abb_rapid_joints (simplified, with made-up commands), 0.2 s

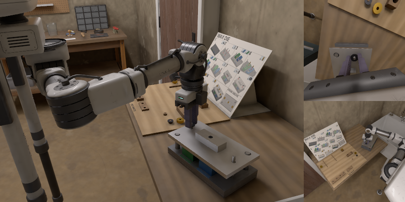R joints 87 95 -83 110 97 -95 -95, 638 -246 104, 0 0 -100, 88 48 0, 21. Torso joints 614. Base. Camera 305 -868 519, 28 86 -43, 94 -33 -5
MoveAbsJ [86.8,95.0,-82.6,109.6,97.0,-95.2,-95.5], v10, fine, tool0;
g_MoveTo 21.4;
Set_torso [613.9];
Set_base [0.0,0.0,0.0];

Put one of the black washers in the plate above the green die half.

MoveAbsJ [86.9,94.3,-83.4,109.8,96.0,-94.7,-95.4], v50, fine, tool0;
g_MoveTo 0.0;
Set_base [-0.2,-0.1,0.0];
